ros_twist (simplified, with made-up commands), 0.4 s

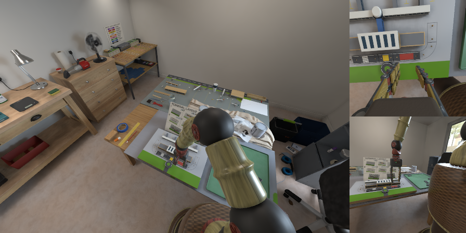R 438 207 123, 0 1 -100, -36 -93 -1, 49. Base. Camera 56 204 1048, 67 8 -73, 12 -99 0

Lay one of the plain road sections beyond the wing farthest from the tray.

twist: {linear: {x: -0.028, y: -0.227, z: 0.001}, angular: {x: 0.00, y: 0.00, z: -0.09}}
gripper: {position: 0.049}
cmd_vel: {linear: {x: 0.000, y: 0.000}, angular: {z: 0.000}}
